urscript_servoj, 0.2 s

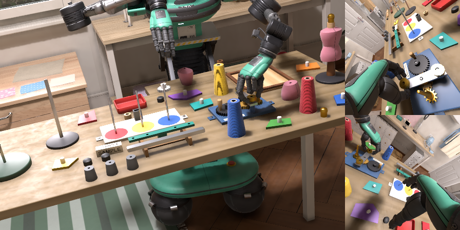R joints 89 51 -70 129 57 -92 72, 452 -95 205, 1 -1 -100, 100 0 1, 96, tips 15 -12 123, 21 106 124, 4 106 125, -13 107 122, -28 104 102. L joints 77 13 -44 36 77 -75 -61, 665 131 67, 0 -1 -100, -33 95 -1, 33, tips 15 -23 124, 24 -71 125, 7 -71 125, -10 -41 66, -21 -39 59. Torso joints 224. Camera 2001 -187 671, -91 4 -42, 11 98 -14
servoj([1.5471, 0.8978, -1.2262, 2.2535, 0.9911, -1.6136, 1.2610]) # right
rq_move(0) # right
set_thumb([0.015, -0.012, 0.123]) # right
set_index([0.021, 0.106, 0.124]) # right
set_middle([0.004, 0.106, 0.125]) # right
set_ring([-0.013, 0.107, 0.122]) # right
set_little([-0.028, 0.104, 0.102]) # right
servoj([1.3429, 0.2350, -0.7743, 0.6365, 1.3452, -1.3170, -1.0712]) # left
rq_move(169) # left
set_thumb([0.015, -0.023, 0.124]) # left
set_index([0.024, -0.071, 0.125]) # left
set_middle([0.007, -0.071, 0.125]) # left
set_ring([-0.010, -0.041, 0.066]) # left
set_little([-0.021, -0.039, 0.059]) # left
set_torso([0.224])

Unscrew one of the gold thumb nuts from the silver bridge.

servoj([1.3385, 0.2404, -0.7744, 0.6493, 1.3426, -1.3146, -1.0613]) # left
rq_move(171) # left
set_thumb([0.015, -0.025, 0.124]) # left
set_index([0.024, -0.070, 0.125]) # left
set_middle([0.007, -0.069, 0.125]) # left
set_ring([-0.010, -0.041, 0.065]) # left
